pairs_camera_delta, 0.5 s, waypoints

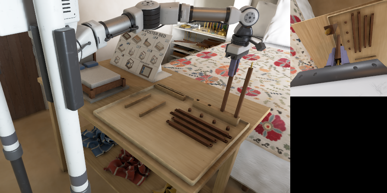R 361 -100 898, -5 87 49, -70 32 -64, 13. Base. Camera 571, 5 -87 -49

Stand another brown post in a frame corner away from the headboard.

position x=-6 y=-73 z=-35 grip=-7 | base forward=+0 left=+0 turn_left=+0.0
